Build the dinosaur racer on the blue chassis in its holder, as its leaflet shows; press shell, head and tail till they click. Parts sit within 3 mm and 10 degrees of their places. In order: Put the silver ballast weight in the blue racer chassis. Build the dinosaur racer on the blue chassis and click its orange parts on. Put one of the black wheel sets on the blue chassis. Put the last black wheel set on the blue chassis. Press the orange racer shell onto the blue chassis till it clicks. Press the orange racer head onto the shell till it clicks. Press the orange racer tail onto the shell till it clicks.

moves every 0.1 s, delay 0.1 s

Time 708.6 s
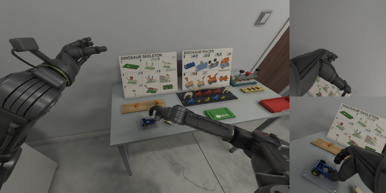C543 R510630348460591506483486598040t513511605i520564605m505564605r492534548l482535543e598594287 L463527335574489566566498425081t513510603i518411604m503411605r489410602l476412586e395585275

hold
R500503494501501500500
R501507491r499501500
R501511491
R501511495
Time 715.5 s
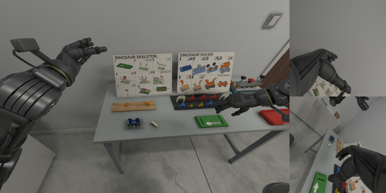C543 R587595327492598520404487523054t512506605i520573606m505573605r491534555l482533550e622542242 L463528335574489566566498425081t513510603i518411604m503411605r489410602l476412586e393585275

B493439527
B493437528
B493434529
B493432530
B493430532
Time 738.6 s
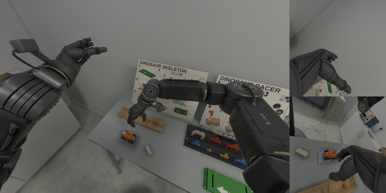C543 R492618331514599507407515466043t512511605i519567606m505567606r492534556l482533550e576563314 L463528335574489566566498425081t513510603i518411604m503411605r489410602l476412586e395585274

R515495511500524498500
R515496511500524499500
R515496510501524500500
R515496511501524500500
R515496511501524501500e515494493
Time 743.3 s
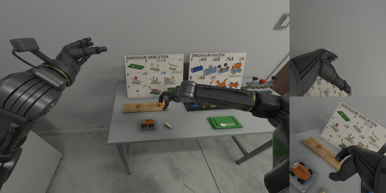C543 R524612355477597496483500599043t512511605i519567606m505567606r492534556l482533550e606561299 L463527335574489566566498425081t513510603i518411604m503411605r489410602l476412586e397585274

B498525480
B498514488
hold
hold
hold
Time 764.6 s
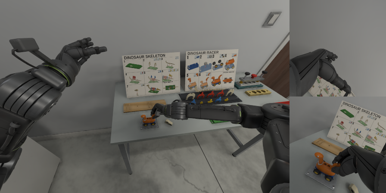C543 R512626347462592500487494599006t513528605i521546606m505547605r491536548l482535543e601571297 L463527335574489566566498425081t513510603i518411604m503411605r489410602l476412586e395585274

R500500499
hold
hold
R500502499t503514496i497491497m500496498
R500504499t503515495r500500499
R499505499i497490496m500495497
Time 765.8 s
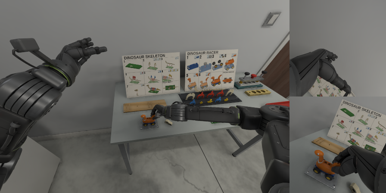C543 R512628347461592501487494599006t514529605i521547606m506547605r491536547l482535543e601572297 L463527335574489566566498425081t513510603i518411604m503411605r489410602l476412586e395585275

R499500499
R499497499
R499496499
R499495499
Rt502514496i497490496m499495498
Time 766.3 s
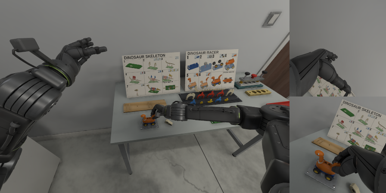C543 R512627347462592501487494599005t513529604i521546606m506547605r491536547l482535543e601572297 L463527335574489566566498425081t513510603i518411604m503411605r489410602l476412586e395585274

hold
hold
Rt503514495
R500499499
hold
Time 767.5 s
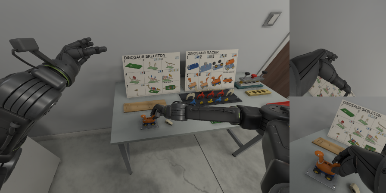C543 R511628347462592501487494599008t512527605i522547606m505547605r491536547l482535543e601572297 L463527335574489566566498425081t513510603i518411604m503411605r489410602l476412586e395585274

R500498499t501498500i500503500m500504500
R502489499t500492499i499511499m500509500r500500501l500500501
R505477499t500488499i500514499m500513500r500497503l501498503e505486499
R508467497t500485499i499516499m500516500r500498505l500498504e508480497
R512461495499500500500t500483500i499517500m500517500r500499503l500499502
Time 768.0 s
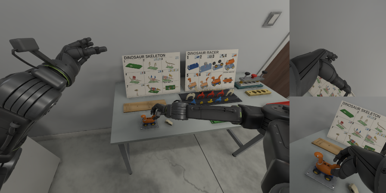C543 R512625347462592501487494599025t513519604i521557606m505557605r492535549l482534544e602570297 L463527335574489566566498425081t513510603i518411604m503411605r489410602l476412586e395585274

R518458489497500500500t500483500i499517500m500518500r500500502l500500501
R524457484496500501500t500485501i499518500m500518500r500500502l500500501
R526462482495499502500t500486499i500515499m500516500
R523469483r500500502l500500501
R514481488497499501500t500495499r500500502l501500501
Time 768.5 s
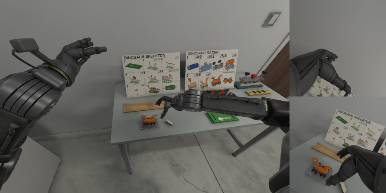C543 R520608342461592498488497599078t513494605i520586605m505585606r492534553l482533547e610561290 L463527335575489566566498425081t513510603i518411604m503411605r489410602l476412586e395585274

R507491494l501500501
Rl500500501
Rl500500502
R499499499
hold
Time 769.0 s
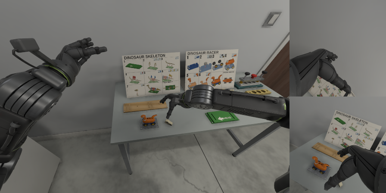C543 R524603340460591495487500599081t513490603i520589604m505589606r492534555l482533549e613559285 L463528335574489566566498425081t513510603i518411604m503411605r489410602l476412586e395585274

hold
hold
hold
hold
hold
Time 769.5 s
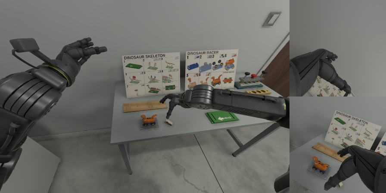C543 R524603340460591495487500599081t513489603i520589604m505589606r492534555l482533550e613559286 L463527335574489566566498425081t513510603i518411604m503411605r489410602l476412586e395585274

hold
hold
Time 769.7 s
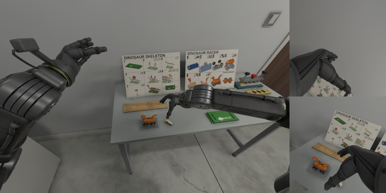C543 R524603340460591495487500599081t513489603i520589604m505589606r492534555l482533550e613559286 L463527335574489566566498425081t513510603i518411604m503411605r489410602l476412586e395585274

hold
hold
hold
R500499499
hold
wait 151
done
